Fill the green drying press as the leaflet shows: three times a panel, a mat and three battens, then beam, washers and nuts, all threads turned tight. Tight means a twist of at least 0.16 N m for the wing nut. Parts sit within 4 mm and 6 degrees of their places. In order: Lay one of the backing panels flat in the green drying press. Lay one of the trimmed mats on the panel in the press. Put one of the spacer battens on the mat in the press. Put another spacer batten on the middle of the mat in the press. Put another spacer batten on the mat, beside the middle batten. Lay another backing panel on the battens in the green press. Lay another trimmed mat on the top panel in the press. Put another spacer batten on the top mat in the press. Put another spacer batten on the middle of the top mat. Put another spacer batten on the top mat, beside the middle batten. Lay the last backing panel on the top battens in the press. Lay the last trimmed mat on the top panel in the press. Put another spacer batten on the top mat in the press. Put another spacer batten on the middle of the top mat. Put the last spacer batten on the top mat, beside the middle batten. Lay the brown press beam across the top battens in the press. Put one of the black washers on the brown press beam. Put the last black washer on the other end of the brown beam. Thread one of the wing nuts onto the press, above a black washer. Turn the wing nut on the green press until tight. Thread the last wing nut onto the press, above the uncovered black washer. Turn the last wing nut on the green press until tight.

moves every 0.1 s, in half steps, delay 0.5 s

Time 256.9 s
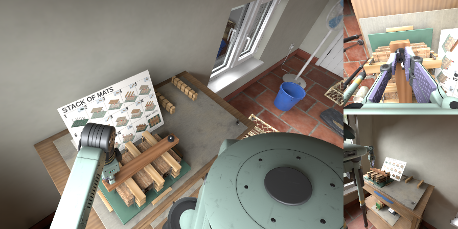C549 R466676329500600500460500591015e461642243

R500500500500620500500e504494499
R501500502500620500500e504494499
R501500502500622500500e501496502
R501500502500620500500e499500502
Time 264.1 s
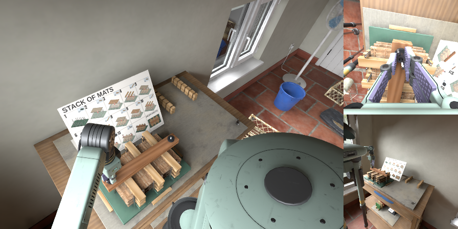C549 R467676329500600500440500580015e463640242

R500500500500618500500e496504501
R501500502500618500500e496504501
R501500502500620500500e498502501
R501500502500618500500e500500500
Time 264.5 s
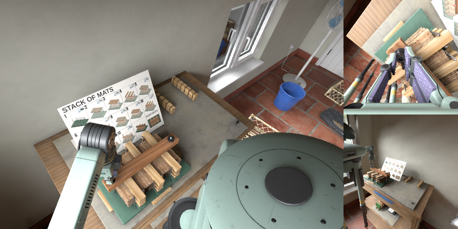C549 R466676329500600500534500594015e460643244

R501500502500618500500e502496499
R501500502500620500500e502496499
R501500502500618500500e498502501
R502500501500618500500e496506501
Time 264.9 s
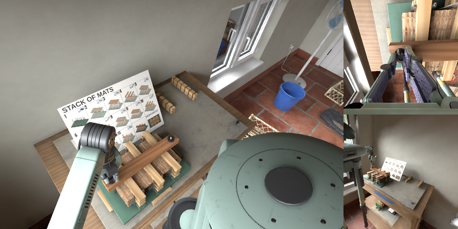C549 R466676329500600500590500543015e460643244

R502500501500618500500e496504501
R502500501500610500500e500500500
R502500501500568500500
R502500501500528500500
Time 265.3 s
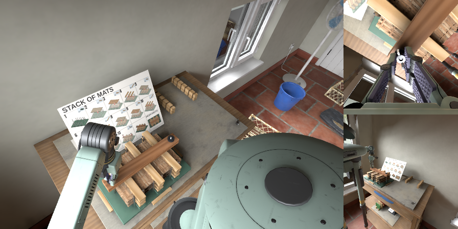C549 R466676329500600500590500457015e460643244

hold
R501500502499504498500e500498500
hold
hold
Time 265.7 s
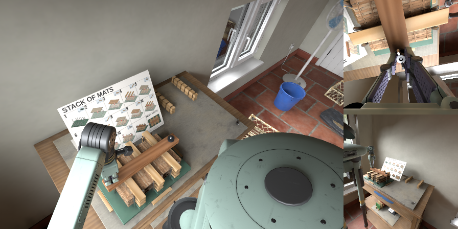C549 R467676329499600500541500409016e460644244

R501500502499504498510
R501500502499504498508
hold
hold
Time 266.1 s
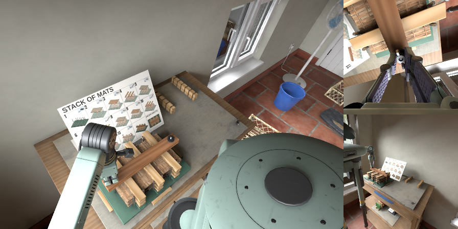C549 R467676329499600500539501408016e460644244

R499500498500500500516
R500500500500496500500
R500496500500492500500
R500474500
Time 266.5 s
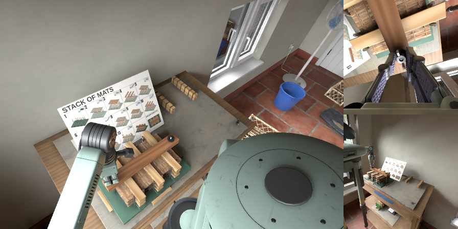C549 R467676330500600500537500407024e459644244

R502452501500498500508
R513450509
R525464522499500498500
R549488542501496498500
